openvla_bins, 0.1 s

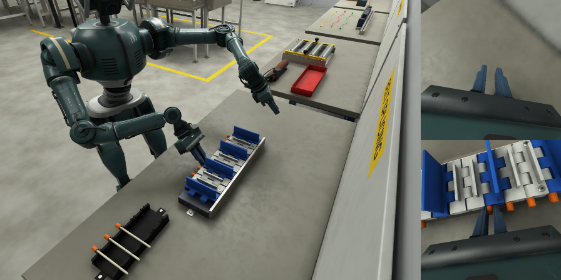R -25 80 968, 54 81 21, -52 53 -67, 11. L 270 -126 1058, 60 64 47, -4 61 -79, 18. Base. Camera 707, 1 -78 -62

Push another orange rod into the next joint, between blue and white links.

127 128 128 128 128 128 61 128 128 128 128 128 128 42 128 128 128
